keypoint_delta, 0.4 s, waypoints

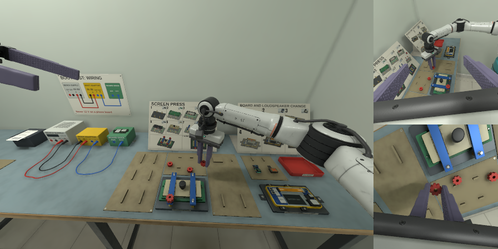R 76 412 408, 0 100 0, -83 0 56, 26. L -267 35 269, 89 38 24, 27 -3 -96, 128. Base. Camera 506, 0 48 88, 100 0 0

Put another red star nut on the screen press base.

R470500490502500534498500466 L500499501 B501500500
